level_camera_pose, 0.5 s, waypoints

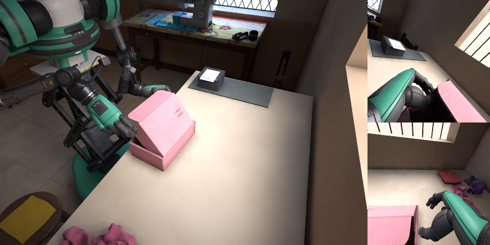R -179 490 538, 34 89 31, 60 5 -80, 57, tips 15 11 125, 23 83 125, 6 83 125, -10 40 66, -21 39 59. L -50 572 765, 63 34 -70, -74 1 -67, 0, tips 15 -38 124, 23 -52 126, 6 -52 125, -10 -43 56, -22 -42 51. Base. Camera 697, 0 66 75, 100 0 0
R455623384534589531560505420057t500500500i500500500m500500500r500500500l500500500 L488643441563534430426501433000t500500500i500500500m500500500r500500500l500500500 B500500500

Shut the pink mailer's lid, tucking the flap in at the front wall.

R460618396503597526575515436067t500494500i500506500m500505500 L488643441563534430426501433001t502489496i497511496m500502499
